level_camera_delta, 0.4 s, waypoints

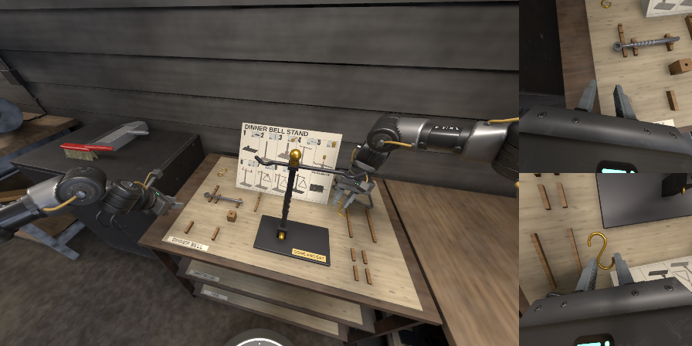R 296 501 406, -23 97 -13, -97 -20 16, 31. L -315 516 419, 25 80 55, 83 12 -55, 32. Base. Head 0 41. Camera 1395, 0 66 75, 100 0 0

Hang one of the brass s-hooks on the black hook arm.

R493434470522468536469 L500500500 B500500500
